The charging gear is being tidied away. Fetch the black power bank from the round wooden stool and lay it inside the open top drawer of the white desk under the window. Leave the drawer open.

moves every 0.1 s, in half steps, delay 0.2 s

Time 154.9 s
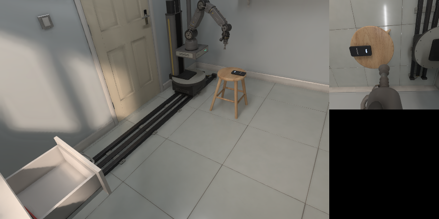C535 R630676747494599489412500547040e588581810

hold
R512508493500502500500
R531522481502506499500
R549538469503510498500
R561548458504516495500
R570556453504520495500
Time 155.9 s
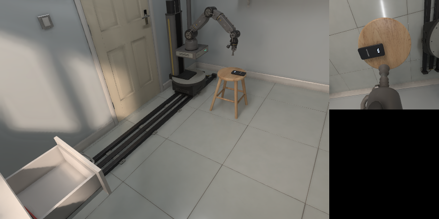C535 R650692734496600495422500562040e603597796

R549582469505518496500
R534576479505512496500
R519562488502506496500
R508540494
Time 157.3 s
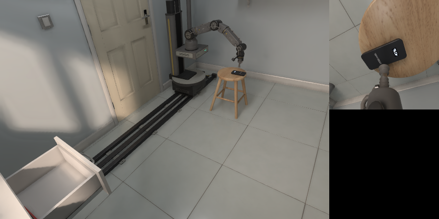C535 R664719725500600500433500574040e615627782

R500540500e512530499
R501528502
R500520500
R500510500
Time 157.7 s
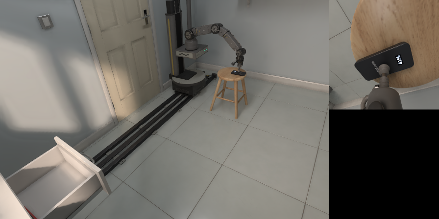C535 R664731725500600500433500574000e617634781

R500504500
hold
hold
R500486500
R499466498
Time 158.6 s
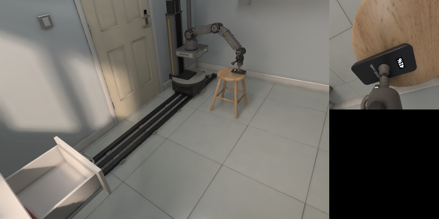C535 R663727725500600500433500574000e616631782

R462400481483500498500
R457402478480500498500
R455408474478500494500
R450410471476500496500
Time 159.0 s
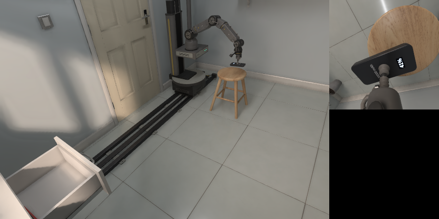C535 R657706721502600491433508574000e610613786

R447412470475500497500
R444416470474500495500e465444540
R443418469472500494500
R440420468474500495500
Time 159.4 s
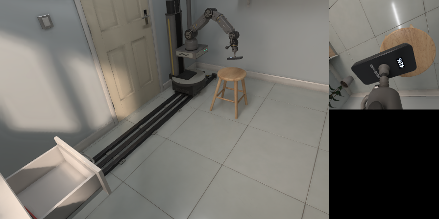C535 R646686715506596473434524571000e602597794

R437422465474500495500
R436426463474500495500
R433428463474500495500
R431428463475500494500
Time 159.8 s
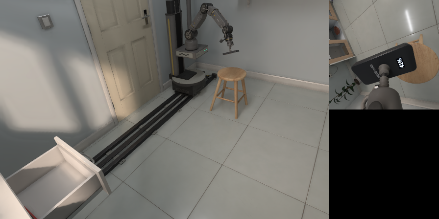C535 R634670709509589456435539565000e593587801

R428430462475500494500
R427432461476502496500
R425436459479502496500
R423440459482500496500
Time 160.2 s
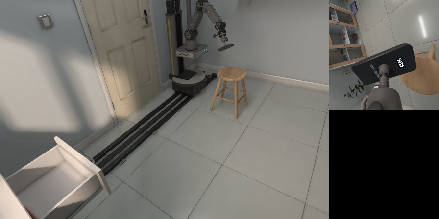C535 R617653700514577438437555555000e582580806

R420444456486500498500
R421448457492500499500
R431458463
R444470470
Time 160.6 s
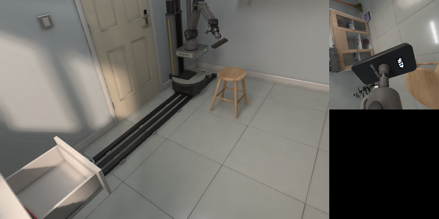C535 R600639690515568428439563547000e573578806

R469486483
hold
hold
hold
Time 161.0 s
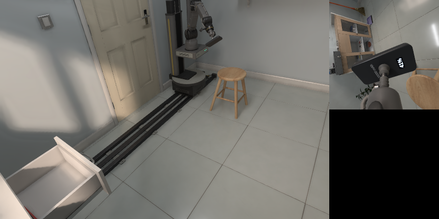C535 R589633684515567427439564546000e567578803

hold
B500498500
B500495500
B500492500
B500489500
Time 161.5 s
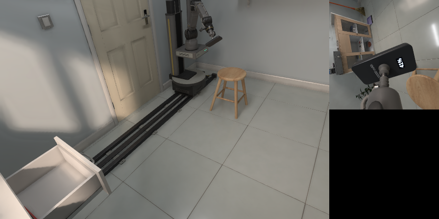C535 R589633684515567427439564546000e567578803

B500485500
B501482500
B501479500
B500475500
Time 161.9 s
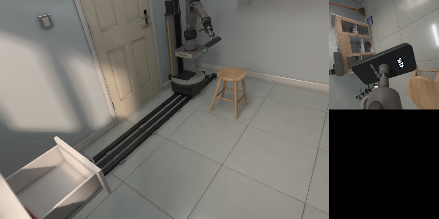C535 R586633680515567427439564546000e564578799

B500472500
B500469500
R500498500 B500466500
B501463500
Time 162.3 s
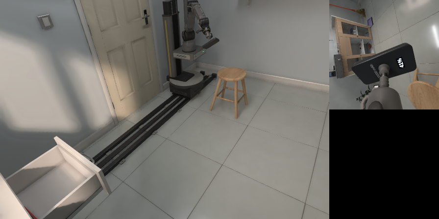C535 R579633671515567427439564546000e558578791

B501461500
B500458500
B501455500
B501452500
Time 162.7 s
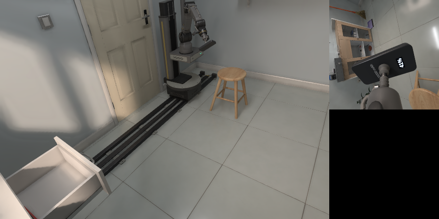C535 R571633660515567427439564546000e548578778

B500450500
B501447500
B501445499
B500443499
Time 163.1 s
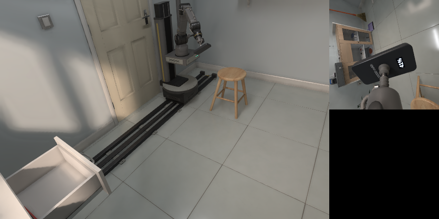C535 R556633642515567427439564546000e535578762

B501440500
B502438500
B501436500
B500435500
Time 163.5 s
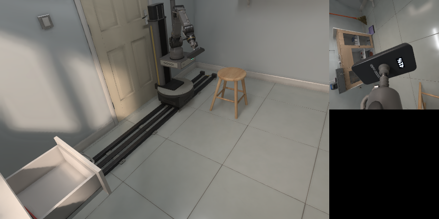C535 R541633622515567427439564546000e519578742

B501433500
B502432500
B501430500
B501429500
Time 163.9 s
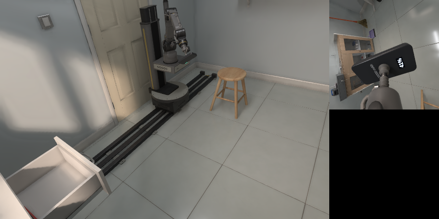C535 R525633603515567427439564546000e502578719

B501428500
B501427500
B501426500
B501426500
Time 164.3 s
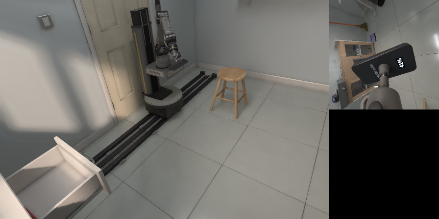C535 R504633575515567427439564546000e482578694

B501425499
B501425499
B502424500
B501424500
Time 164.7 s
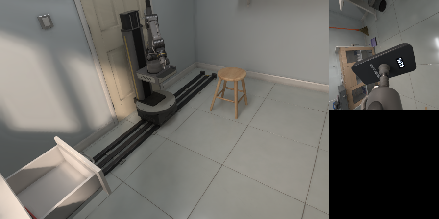C535 R483633549515567427439564546000e462578669

B501424500
B502425500
B501425500
B501426500
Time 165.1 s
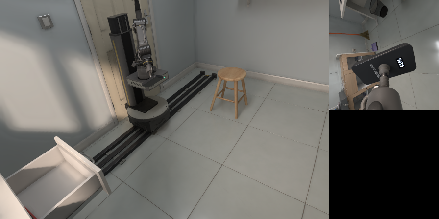C535 R462633522515567427439564546000e441578642

B501426500
B501427500
B502428500
B501429500
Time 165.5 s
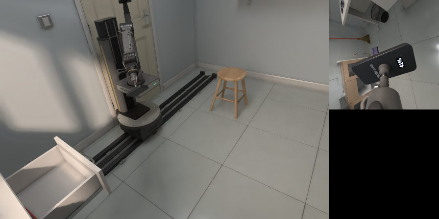C535 R442633496515567427439564546000e421578616

B501430500
B501432500
B501433500
B502435499
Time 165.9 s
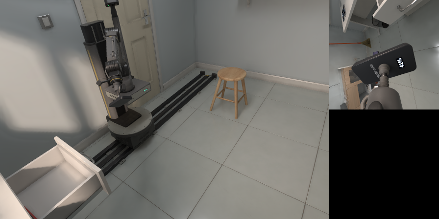C535 R425633475515567427439564546000e402578591

B501437499
B500439500
B501440500
B502442500
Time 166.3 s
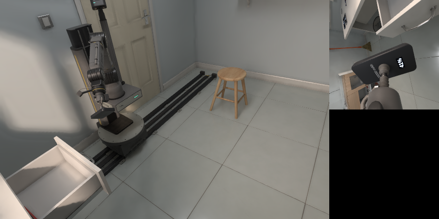C535 R405633449515567427439564546000e384578568

B501445500
B500448500
B501450500
B502452500
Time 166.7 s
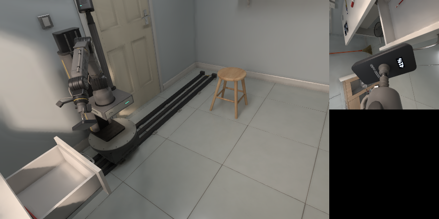C535 R389633429515567427439564546000e368578548

B501454500
B500457500
B501461500
B501464500
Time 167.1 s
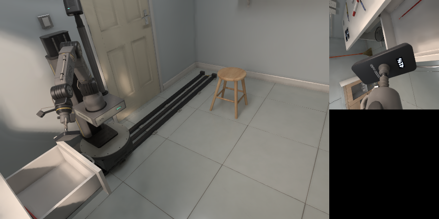C535 R376633412515567427439564546000e355578531

B500466500
B500469500
B501473500
B501476500
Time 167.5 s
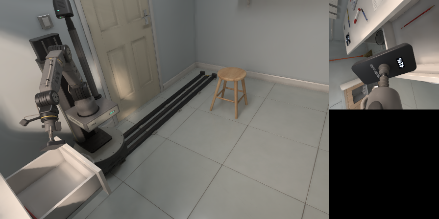C535 R365633399515567427439564546000e345578518

B500479500
B500482500
B500485500
B500488500
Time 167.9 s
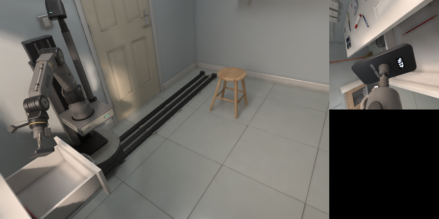C535 R359633390515567427439564546000e338578510

B501492500
B501496500
hold
hold
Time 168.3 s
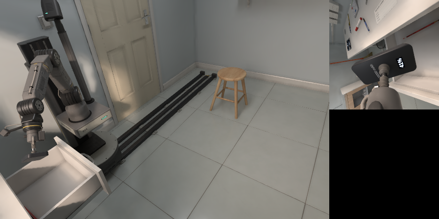C535 R356633386515567427439564546000e335578505

hold
hold
R496508521507500502500
R493520541515500503500
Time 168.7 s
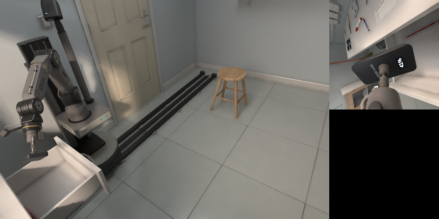C535 R355633386515567427439564546000e335578505

R496536544524500504500
R497554535531500507500
R497562525533500507500
R496562518535500506500
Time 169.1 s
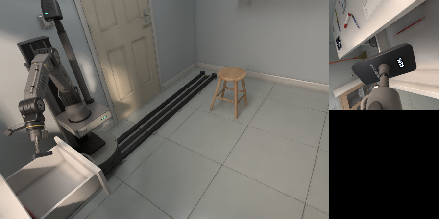C535 R354637392513574434438558553000e334577508

R498562514536500507500
R499562511536500507500
R499562508535500506500
R499562506535500506500
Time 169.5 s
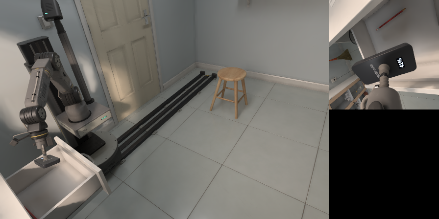C535 R354653397508591459435536567000e337580501

R499566506535500509500
R498572504533500507500
R498580504531500507500
R500588503526500505500
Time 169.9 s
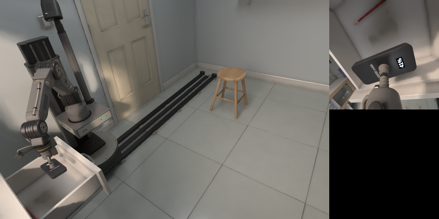C535 R354666398503598482433516573000e340588489

R500590503515500503500
R500584503
R501566502
R500550500
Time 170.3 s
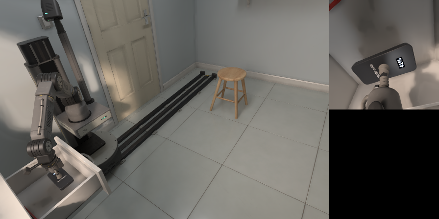C535 R353687399499600501433499574000e342599477

R498534501e508514491
R498524501
R500512500
hold
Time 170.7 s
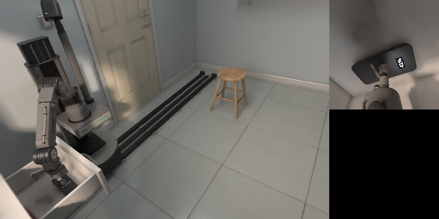C535 R353698399499600500433499574000e344604474

hold
R500504500500500500530
hold
hold
hold
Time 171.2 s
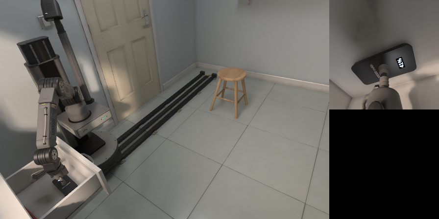C535 R353698399500600500433500574000e344604474

hold
hold
R500498500
R500496500
R500488500
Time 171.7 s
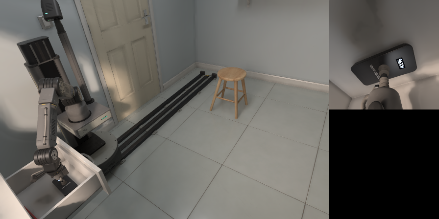C535 R353699399499600500433500574040e344604474

R502474499
R502452499
R500432497497500500500
R500420497488500497500
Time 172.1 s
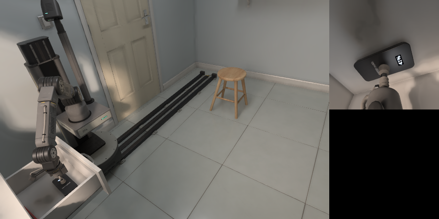C535 R353696399500600500433500574040e344603474

R501418494478500494500
R502422493469500493500
R501430492465500494500
R501436492464500493500
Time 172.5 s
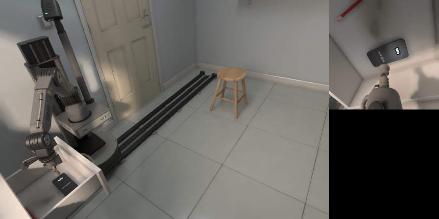C535 R354677398503599488433511574040e342594482

R501440489465500491500
R503442488464500493500
R503442485464500493500
R505440481464500493500
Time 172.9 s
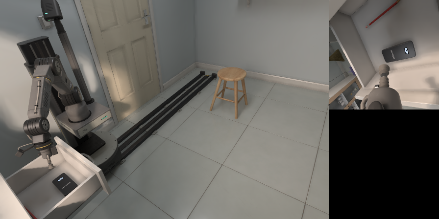C535 R354663396508592462435534568040e338585493

R506438475465500494500
R508440471469498493500
R507446467475500494500
R504462472482500496500
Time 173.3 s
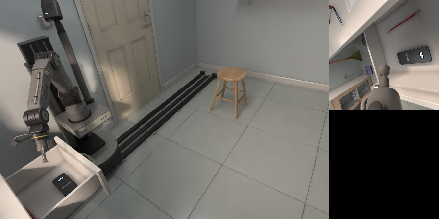C535 R355650391512578439437554556040e336580501

R502484486
R500496497497500500500
hold
hold
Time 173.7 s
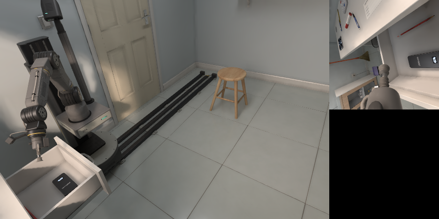C535 R356643387515571431438561550040e335579502

hold
hold
hold
hold
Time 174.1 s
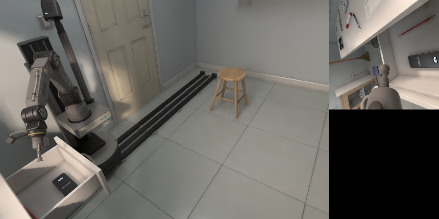C535 R356643387515571431438561549040e335579502

hold
hold
hold
hold
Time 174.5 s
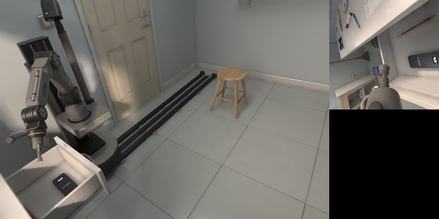C535 R356643387514571431438561549040e335579502

hold
hold
hold
hold
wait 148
done
